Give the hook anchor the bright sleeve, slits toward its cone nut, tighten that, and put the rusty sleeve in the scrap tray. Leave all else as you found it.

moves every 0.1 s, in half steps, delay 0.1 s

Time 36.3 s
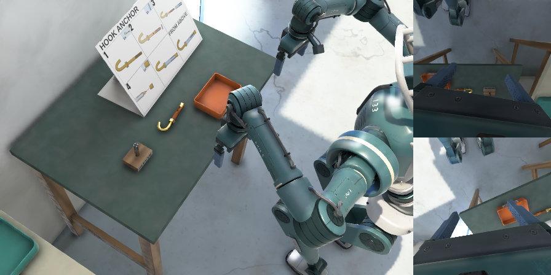C559 R579758479499600500431500428110e638731517 L532748392499600501431500428110e570710329

hold
R500496500 L500496500
R500488500e500488500 L500488500e500488500
R500476500e500476500 L500476500e500476500
R500464500e500464500 L500466500e500464500
R500456500e500458500 L500456500e500458500
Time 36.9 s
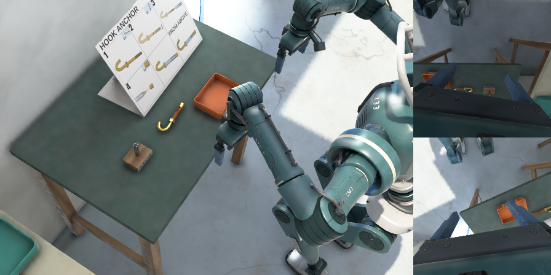C559 R579753479499600500431500428110e638726517 L532744392499600501431500428110e570706329

R500446500e499450498 L500444500e501450502
R500448500e499452498 L500448500e501452502
R500454500e499454498 L500454500e501454502
R500458500e500458500 L500460500e500458500
R500458500e500458500 L500458500e500458500
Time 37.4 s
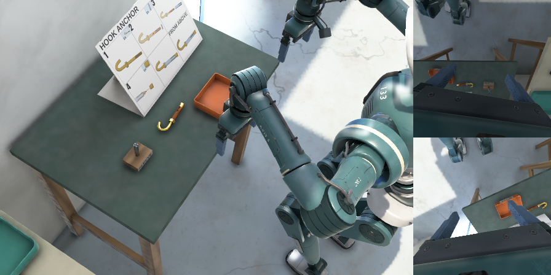C559 R579741479499600500431500428110e638716517 L532732392499600501431500428110e571696330

R500460500e500458500 L500460500e500458500
R500460500e500458500 L500460500e500458500
R500460500e500458500 L500458500e500458500
R500458500e500458500 L500456500e500458500
R500460500e500460500 L500460500e500460500
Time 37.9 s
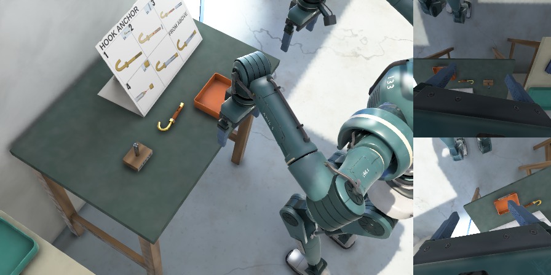C559 R579729479499600500431500428110e638702517 L532719392499600501431500428110e571682330

R500460500e500460500 L500462500e500460500
R500460500e500460500 L500462500e500460500
R500460500e500460500 L500460500e500460500
R500460500e500460500 L500460500e500460500
R500464500e500462500 L500462500e498462501
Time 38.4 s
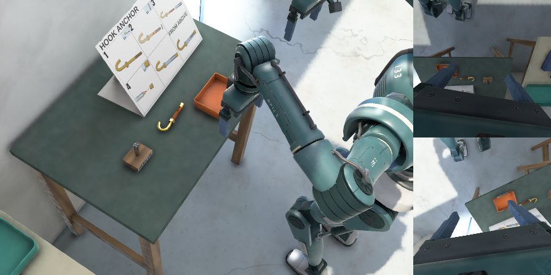C559 R579719479499600500431500428110e638694517 L532710392499600501431500428110e571673330

R500470500e501466502 L500470500e498466499
R500480500e501476502 L500480500e497474497
hold
hold
hold
